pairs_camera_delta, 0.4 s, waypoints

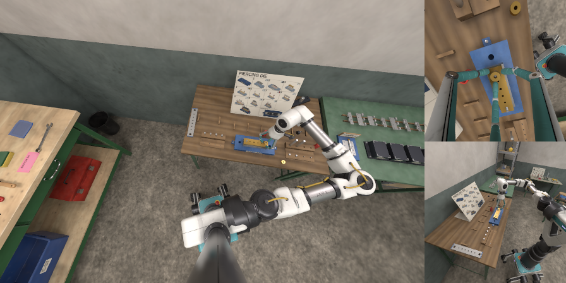R 353 9 928, 0 38 93, -83 52 -21, 32, tips 0 -23 199, 20 11 200, -19 12 199. Base. Camera 938, -1 -37 -93

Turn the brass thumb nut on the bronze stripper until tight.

position x=+1 y=+0 z=+0 rotation rx=-0.4 ry=-21.5 rz=-52.9 grip=+1 thumb thumb_x=+0 thumb_y=+1 thumb_z=+0 index index_x=+0 index_y=+0 index_z=+0 middle middle_x=+0 middle_y=+0 middle_z=+0 | base forward=+0 left=+0 turn_left=+0.0
